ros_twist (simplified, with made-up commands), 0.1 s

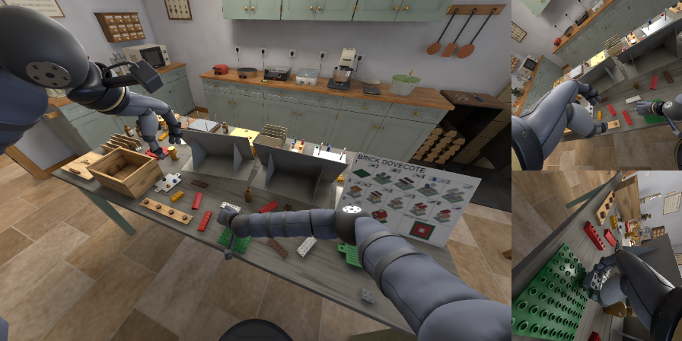R 528 104 35, 46 -20 -87, 40 91 0, 26, tips 16 26 124, 24 67 126, 6 66 125, -10 43 56, -22 42 51. L 460 203 482, 0 0 -100, -99 15 0, 43, tips 15 -18 125, 24 -76 125, 6 -76 126, -10 -40 67, -21 -39 59. Base. Head 0 43. Camera 133 0 709, 73 0 -68, 0 -100 0

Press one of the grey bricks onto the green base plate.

right_twist: {linear: {x: 0.001, y: -0.031, z: -0.021}, angular: {x: 0.13, y: 0.00, z: 0.13}}
right_gripper: {position: 0.011}
right_thumb: {thumb_x: 0.000, thumb_y: 0.000, thumb_z: 0.000}
right_index: {index_x: 0.000, index_y: 0.000, index_z: 0.000}
right_middle: {middle_x: 0.000, middle_y: 0.000, middle_z: 0.000}
right_ring: {ring_x: 0.000, ring_y: 0.000, ring_z: 0.000}
right_little: {little_x: 0.000, little_y: 0.000, little_z: 0.000}
left_twist: {linear: {x: 0.000, y: 0.000, z: 0.000}, angular: {x: 0.00, y: 0.00, z: 0.00}}
left_gripper: {position: 0.043}
left_thumb: {thumb_x: 0.000, thumb_y: 0.000, thumb_z: 0.000}
left_index: {index_x: 0.000, index_y: 0.000, index_z: 0.000}
left_middle: {middle_x: 0.000, middle_y: 0.000, middle_z: 0.000}
left_ring: {ring_x: 0.000, ring_y: 0.000, ring_z: 0.000}
left_little: {little_x: 0.000, little_y: 0.000, little_z: 0.000}
cmd_vel: {linear: {x: 0.000, y: 0.000}, angular: {z: 0.00}}
head: {pan: 0.00, tilt: 0.00}
